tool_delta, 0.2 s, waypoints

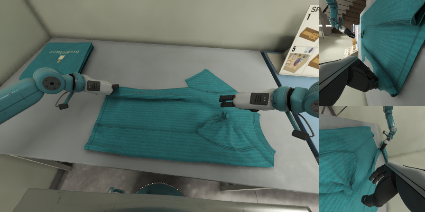R 268 400 271, 6 88 46, -97 -4 22, 47, tips 14 15 124, 21 78 125, 4 78 126. L -205 435 384, 8 75 66, -99 0 12, 0, tips 12 -37 125, 21 -49 125, 3 -49 126. Base. Head 3 56. Camera 493, 0 83 56, 100 0 0

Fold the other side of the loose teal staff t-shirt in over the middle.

R482505510500502504499t501501500i500500500m500500499 L493500501500504499500t507460479i497525487m502513493 B500500500 E501500
